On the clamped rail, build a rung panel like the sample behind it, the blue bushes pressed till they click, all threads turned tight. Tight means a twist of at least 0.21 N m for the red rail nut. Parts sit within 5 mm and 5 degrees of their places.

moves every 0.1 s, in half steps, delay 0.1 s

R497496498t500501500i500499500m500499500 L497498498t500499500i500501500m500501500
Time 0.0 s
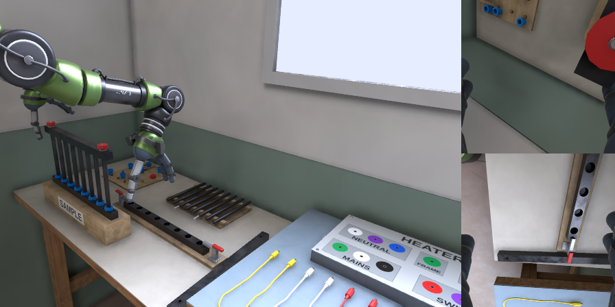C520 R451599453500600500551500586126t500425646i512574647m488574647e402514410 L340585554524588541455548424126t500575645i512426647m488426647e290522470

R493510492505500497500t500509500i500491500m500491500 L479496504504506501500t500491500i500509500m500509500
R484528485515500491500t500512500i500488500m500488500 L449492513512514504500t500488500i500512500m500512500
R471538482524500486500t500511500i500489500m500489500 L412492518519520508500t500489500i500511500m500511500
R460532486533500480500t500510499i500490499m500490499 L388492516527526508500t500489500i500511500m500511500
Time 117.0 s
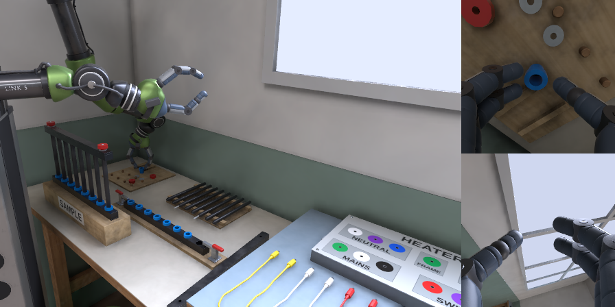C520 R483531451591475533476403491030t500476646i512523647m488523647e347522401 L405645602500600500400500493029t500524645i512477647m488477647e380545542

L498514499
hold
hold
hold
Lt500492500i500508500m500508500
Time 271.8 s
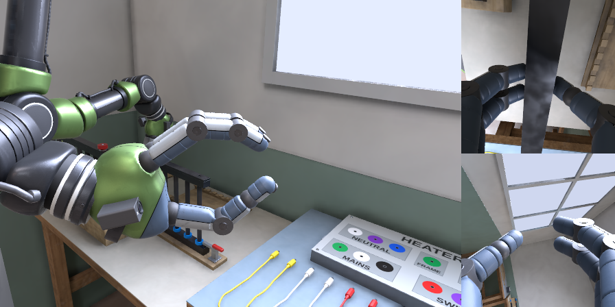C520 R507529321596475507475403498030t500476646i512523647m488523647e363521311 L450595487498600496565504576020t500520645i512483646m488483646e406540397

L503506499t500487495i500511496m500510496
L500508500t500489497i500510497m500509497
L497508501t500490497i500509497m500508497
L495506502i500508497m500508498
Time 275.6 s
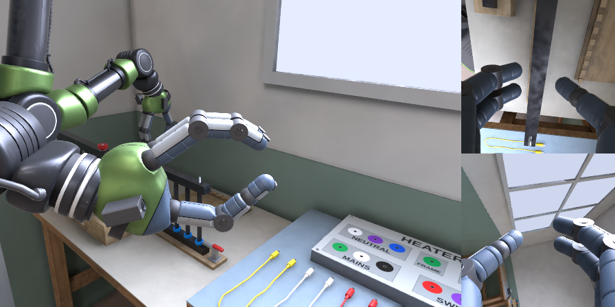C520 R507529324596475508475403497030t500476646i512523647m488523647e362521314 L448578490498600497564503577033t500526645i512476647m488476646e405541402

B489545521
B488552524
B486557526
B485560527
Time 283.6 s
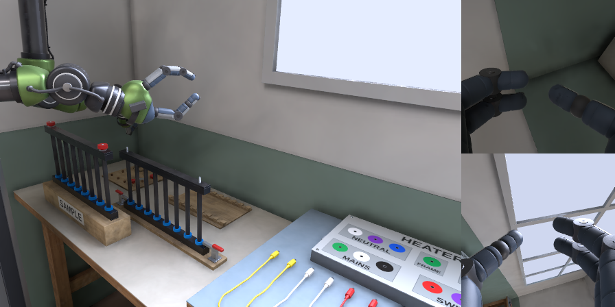C520 R480529431591475533476403491030t500476646i512523647m488523647e344521382 L401599619516539591467589468018t500518629i512483631m488483631e361545498

L532526488496538527500
L532528486496536527500
L530528485496536527500
L529528483496538527500
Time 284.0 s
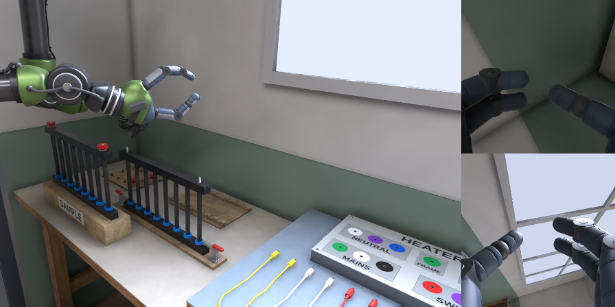C520 R480529431591475533476403491030t500476646i512523647m488523647e344521382 L407604617530544585446581477018t500518629i512483631m488483631e362545500

L527530482496538527500
L525530481496538527500
L525530478496538527500
L523530477495538525500
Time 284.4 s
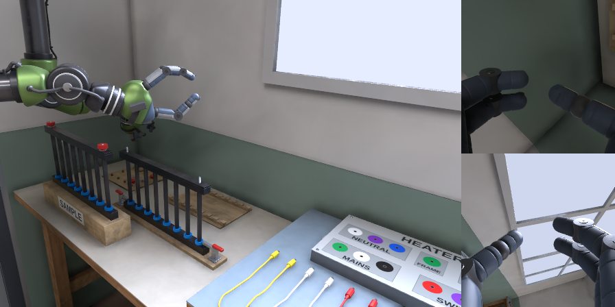C520 R480529431591475533476403491030t500476646i512523647m488523647e344521382 L412610614541552575429570490018t500518629i512483631m488483631e362545501

L520532478495536525500
L516532477495536525500
L514532476496538527500
L513532475496538527500
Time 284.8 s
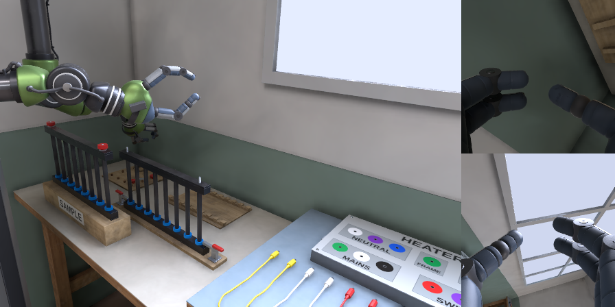C520 R480529431591475533476403491030t500476646i512523647m488523647e344521382 L416616610548562563418557506018t500518629i512483631m488483631e363545503

L512532472496538527500
L509530472493536527500
L507532473493536527500
L505530475493536527500
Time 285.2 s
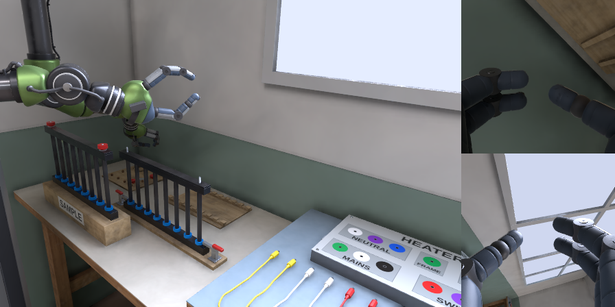C520 R480529431591475533476403491030t500476646i512523647m488523647e344521382 L419622605550571549413543525018t500518629i512483631m488483631e364545504

L504530473496538527500
L501528474495536525500
L497528473493536527500
L496528475493536527500
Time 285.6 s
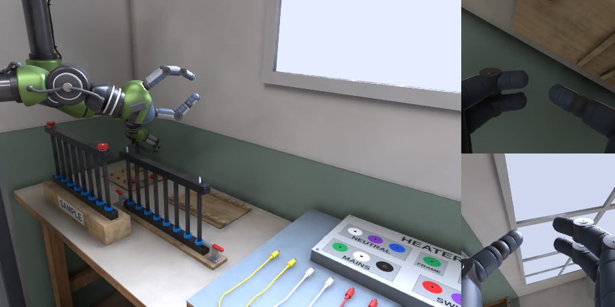C520 R480529431591475533476403491030t500476646i512523647m488523647e344521382 L419628600547581535415530543018t500518629i512483631m488483631e365545505

L494528474495538528500
L491528474495538528500
L491526474493536527500
L489524478493536527500
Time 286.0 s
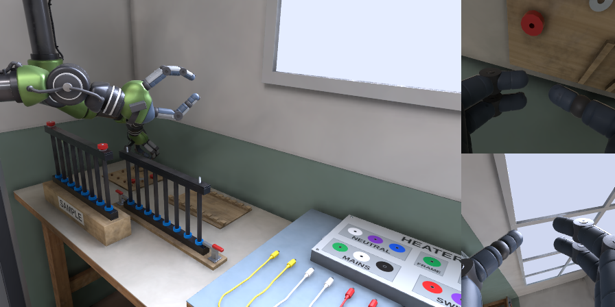C520 R480529431591475533476403491030t500476646i512523647m488523647e344521382 L418633595538590522423518562018t500518629i512483631m488483631e365545507

L487522476493536527500
L486520478493536527500
L483520479493536527500
L481518482495536528500
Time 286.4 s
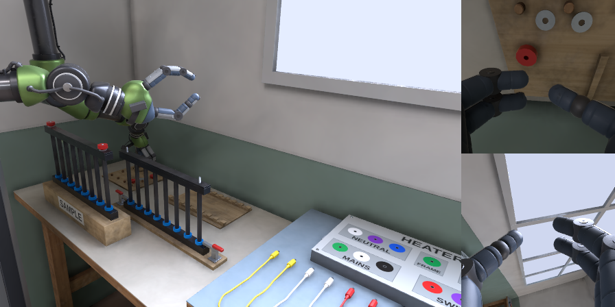C520 R480529431591475533476403491030t500476646i512523647m488523647e344521382 L416638591526596511437509577018t500518629i512483631m488483631e366545508

L481518482495536528500
L480516484493536527500
L480518486495534525500
L484532489495526521500
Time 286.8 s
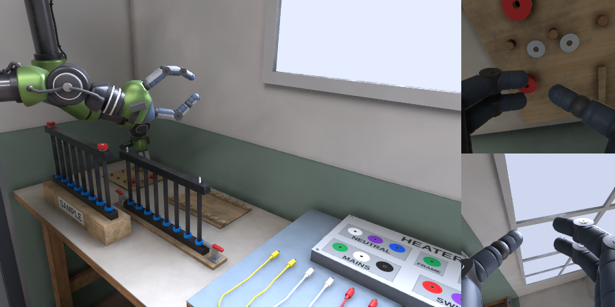C520 R480529431591475533476403491030t500476646i512523647m488523647e344521382 L412641587510599503455502589018t500518629i512483631m488483631e367545509

L490544493497518515500
L493536495
L497518498
hold
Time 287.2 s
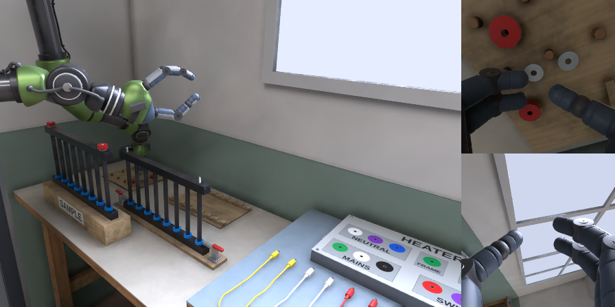C520 R480529431591475533476403491030t500476646i512523647m488523647e344521382 L410648586500600500467500594018t500518629i512483631m488483631e370545513

hold
hold
L499512494
L499524492
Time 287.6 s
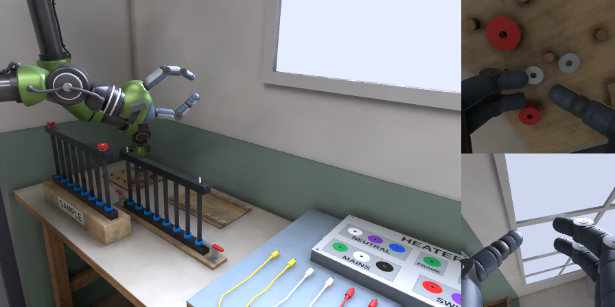C520 R480529431591475533476403491030t500476646i512523647m488523647e344521382 L409648586500600500467500594018t500518629i512483631m488483631e370545513

L497530493
L500526497
L500516500
hold
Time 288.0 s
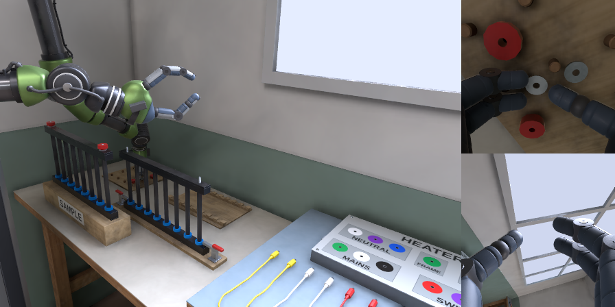C520 R480529431591475533476403491030t500476646i512523647m488523647e344521382 L409653585500600500467500594018t500518629i512483631m488483631e372545515

hold
hold
Lt500495500i500505500m500505500
hold
Lt500495500i500505500
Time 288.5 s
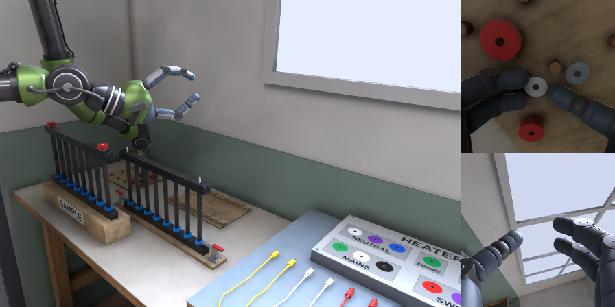C520 R480529431591475533476403491030t500476646i512523647m488523647e344521382 L409654585500600500467500594016t500517630i512484631m488484630e372545515

Lt500499500i500501500m500501500
Lt500498499i500502499m500501499
Lt500497498i500503498m500502499
hold
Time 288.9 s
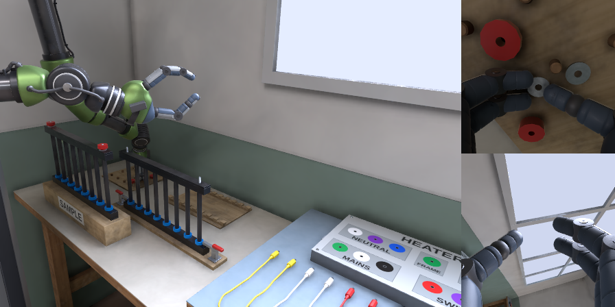C520 R480529431591475533476403491030t500476646i512523647m488523647e344521382 L409654585500600500467500594009t500513629i512487631m488487631e372545515

Lm500502499
Lt500499500i500501500m500501500
Lt500499500i500501500m500501500
Lt500499500m500501500
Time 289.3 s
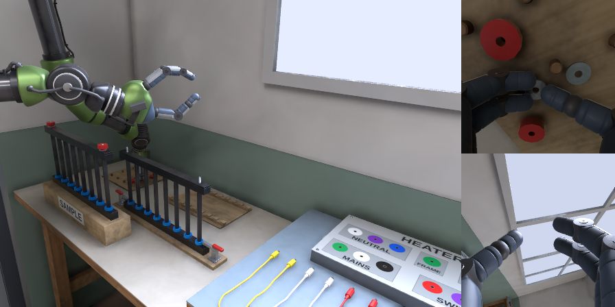C520 R480529431591475533476403491030t500476646i512523647m488523647e344521382 L409654585500600500467500594005t500511628i512490629m488489630e372545515

hold
Lt500499500i500501500m500501500
Lt500499500i500501500m500501500
Li500501500m500501500
Lt500501502i500500501m500500501
Li500499501
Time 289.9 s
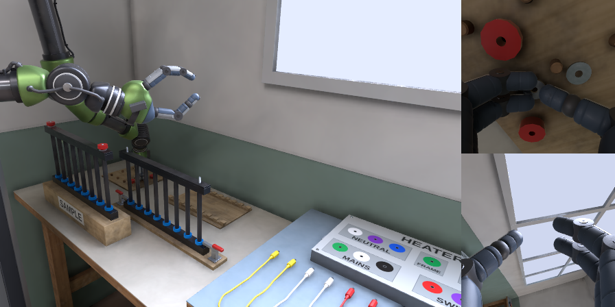C520 R480529431591475533476403491030t500476646i512523647m488523647e344521382 L409654585500600500467500594003t500510629i512491630m488490630e372545515

Li500499501
L498476499
L500444497
L502410487502502501500
L507390473502504504500
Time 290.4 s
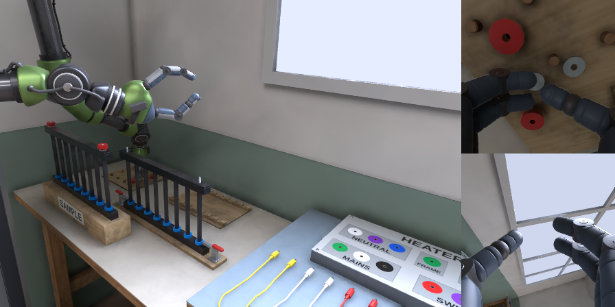C520 R480529432591475533476403491030t500476646i512523647m488523647e344521382 L409648585500600500467500594004t500511630i512490631m488490631e370545513

L508382454
L507382444499506504500
L503386436499506504500
L499388431498506503500
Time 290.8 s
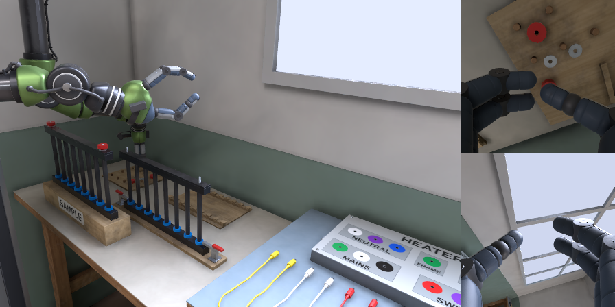C520 R480529431591475533476403491030t500476646i512523647m488523647e344521382 L411627577498600501470498595004t500511630i512490631m488490631e361545502

L494390428496506502500
L491390425494508501500
L494396421494510501500
L503404412494510501500
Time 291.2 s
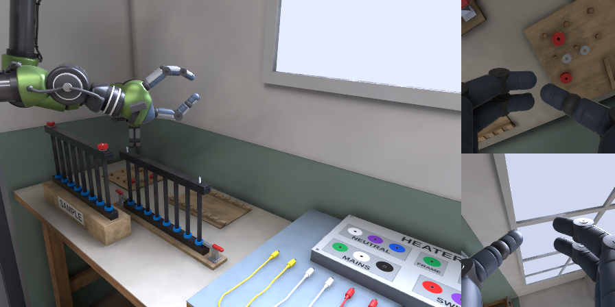C520 R480529431591475533476403491030t500476646i512523647m488523647e344521382 L410607564497600500474499597004t500511630i512490631m488490631e350543495

L515420401494512501500
L527434392494512498500
L536452386497514498500
L541468382498514496500
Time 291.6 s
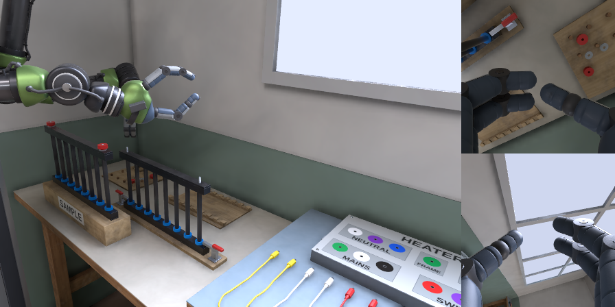C520 R480529431591475533476403491030t500476646i512523647m488523647e344521382 L413593546497600498481502598004t500511630i512490631m488490631e340541495

L538478378500514497500
L532484376502514497500
L521496393502512497500
L513512419502508497500
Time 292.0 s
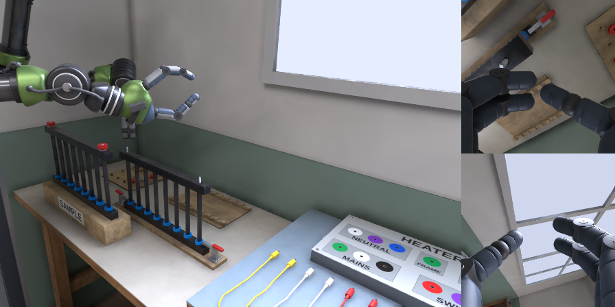C520 R480529431591475533476403491030t500476646i512523647m488523647e344521382 L419589524499600500490500600004t500511630i512490631m488490631e336540506

L504518452500504497500
L502514477
hold
hold
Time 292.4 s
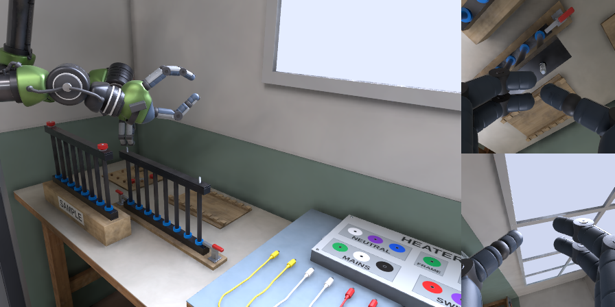C520 R480529431591475533476403491030t500476646i512523647m488523647e344521382 L420591516500600500493500600004t500511630i512490631m488490631e336541513

hold
L500500500508500506500
L500502500515500510500
L501502498521500515500
L500504497523500516500
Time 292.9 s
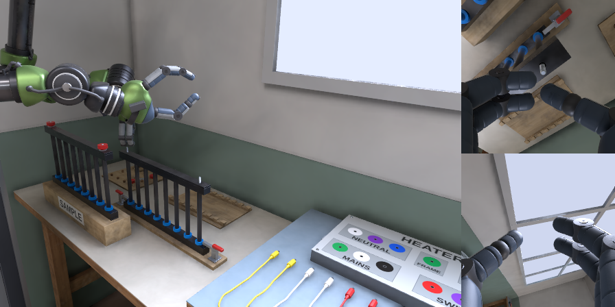C520 R480529431591475533476403491030t500476646i512523647m488523647e344521382 L420591516497600504493496600004t500511630i512490631m488490631e338541513

L500504500521502515500
L499504502515502510500
hold
L499502502503500502500
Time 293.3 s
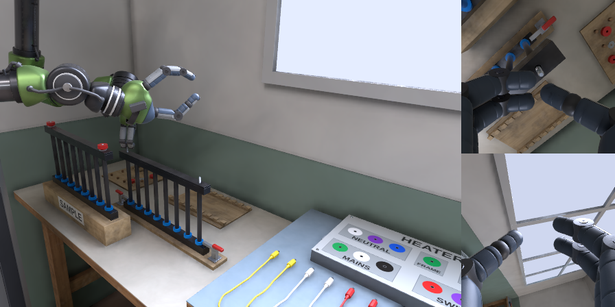C520 R480529431591475533476403491030t500476646i512523647m488523647e344521382 L420592516489598517495483598004t500511630i512490631m488490631e344543514

hold
hold
hold
L505494503498498499500t500507500i500493500m500493500
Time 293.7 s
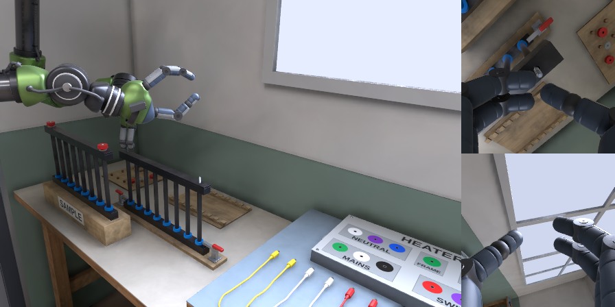C520 R480529431591475533476403491030t500476646i512523647m488523647e344521382 L419592517488598518495481598004t500511630i512490631m488490631e345543514

L505492506
hold
L502498501500498500500
hold
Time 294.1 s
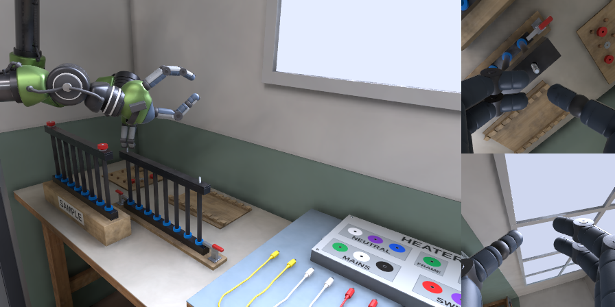C520 R480529431591475533476403491030t500476646i512523647m488523647e344521382 L420591517488598517494482598017t500517630i512484631m488484631e345543513

hold
hold
L499494502493508495500
L499486502484516491500
L499482502476524486500
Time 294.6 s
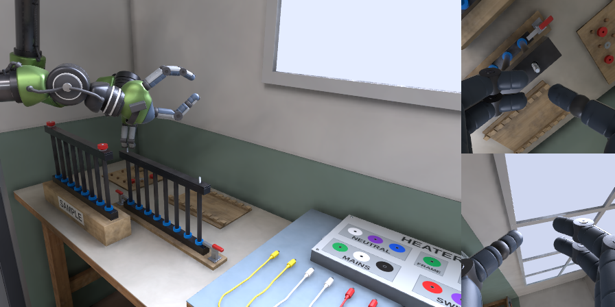C520 R480529431591475533476403491030t500476646i512523647m488523647e344521382 L420591517489598517494483598018t500518630i512483631m488483631e345543513

L507484505473522483500
L536502508478504482500
L568520511484480484500
L591532517490464486500
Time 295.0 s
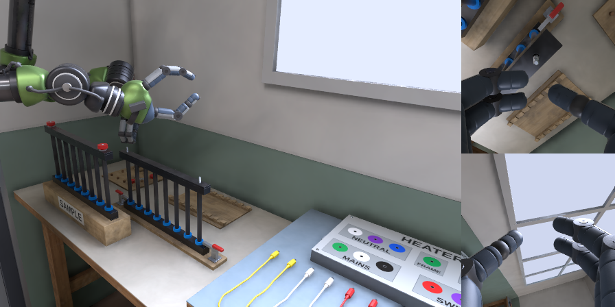C520 R480529431591475533476403491030t500476646i512523647m488523647e344521382 L422589518499600502504498600018t500518630i512483631m488483631e338541512

L599534522494456488500
L599530530498454489500
L595526535498454489500
L588520542499454492500
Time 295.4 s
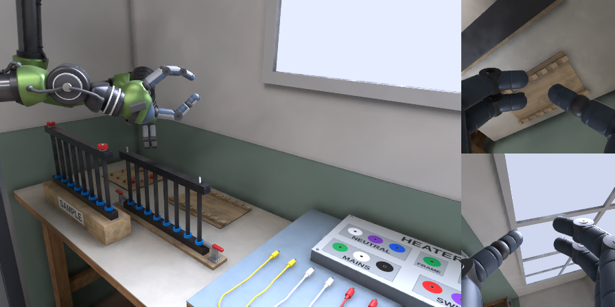C520 R480529431591475533476403491030t500476646i512523647m488523647e344521382 L440595521507600498480503598018t500518630i512483631m488483631e353545508

L581516552499454492500
L570516561500454493500
L558518567499454494500
L542518576501454496500
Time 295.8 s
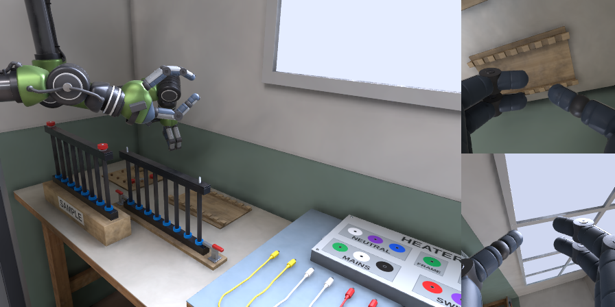C520 R480529431591475533476403491030t500476646i512523647m488523647e344521382 L455599530512599500453506588018t500518630i512483631m488483631e371545508

L528520583500454497500
L509524589500454500500
L494528593500454500500
L477532596499454502500
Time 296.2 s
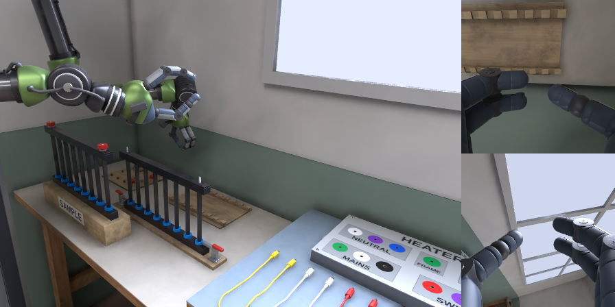C520 R480529431591475533476403491030t500476646i512523647m488523647e344521382 L461603545513599503430507571018t500518630i512483631m488483631e382544511

L464534594499454502500
L446538592498454503500
L431544589498454503500
L420546583496454502500
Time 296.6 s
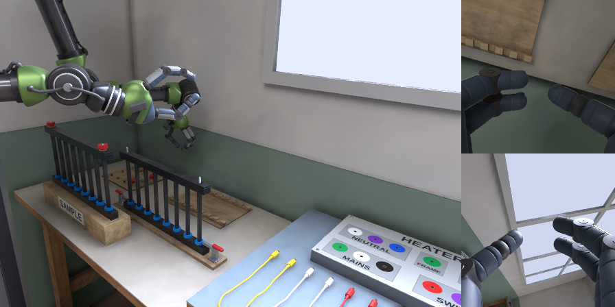C520 R480529431591475533476403491030t500476646i512523647m488523647e344521382 L456609562511599505412507547018t500518630i512483631m488483631e386543517

L412546578496454502500
L408544570495456504500
L404544565497456505500
L404544557497454505500
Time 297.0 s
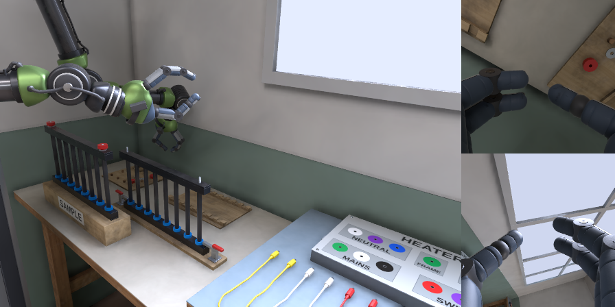C520 R480529431591475533476403491030t500476646i512523647m488523647e344521382 L440618577508600505402507520018t500518630i512483631m488483631e385542521

L401544551497454505500
L397542543497454505500
L394540536495454504500
L395540529494454505500
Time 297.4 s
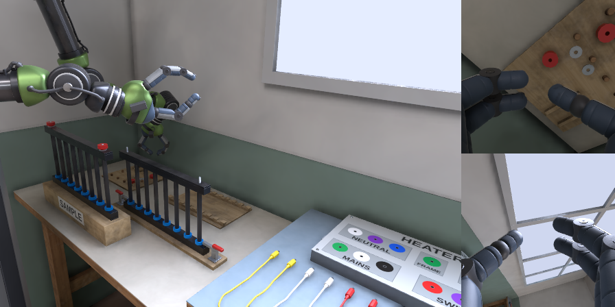C520 R480529432591475533476403491030t500476646i512523647m488523647e344521382 L423626586504600503400504492018t500518630i512483631m488483631e383542526

L399542522494456505500
L425550513497466505500
L451554507499480502500
L477540501500490503500
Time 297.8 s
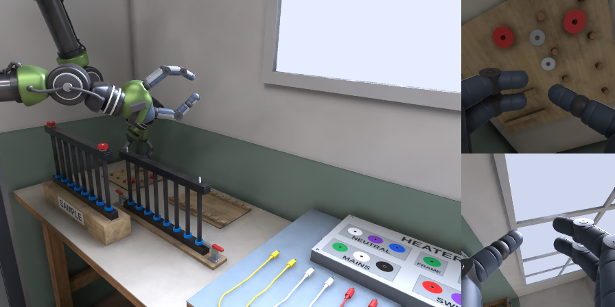C520 R480529432591475533476403491030t500476646i512523647m488523647e344521382 L405634591501600500406501465018t500518630i512483631m488483631e380541531

hold
hold
hold
hold
